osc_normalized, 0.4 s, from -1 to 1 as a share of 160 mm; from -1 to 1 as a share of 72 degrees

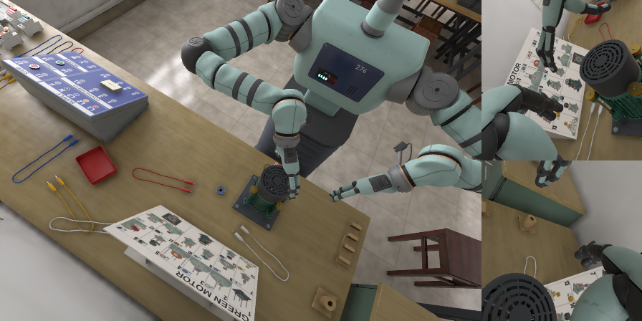R 422 1 1073, 0 0 -100, 71 71 0, 81, tips 13 -31 89, 18 110 90, 3 111 91. L 382 181 1104, 0 0 -100, -71 71 0, 81, tips 13 10 103, 20 -89 104, 5 -89 105. Base. Camera 748 -48 1659, -45 -11 -89, -51 85 15

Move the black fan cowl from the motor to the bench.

[-0.028, -0.016, -0.200, 0.000, 0.000, 0.000, -1.00, 0.000, 0.036, 0.026, 0.001, -0.029, 0.019, 0.000, -0.019, 0.013, 0.000, 0.000, 0.000, 0.000, 0.000, 0.000, -1.00, 0.000, 0.000, 0.000, 0.000, 0.000, 0.000, 0.000, 0.000, 0.000, 0.000, 0.000, 0.000]
